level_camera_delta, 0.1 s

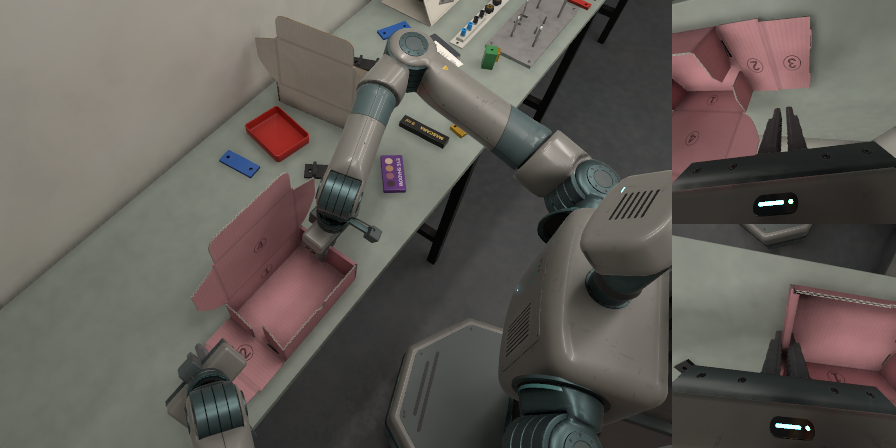R -21 999 520, -13 99 7, -61 -2 -79, 9. L -245 915 266, -35 77 53, -65 21 -73, 9. Base. Camera 1825, 1 86 51, 100 -1 0

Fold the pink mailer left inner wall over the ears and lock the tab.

R501502501492500506497 L485505463488507471501 B500500500
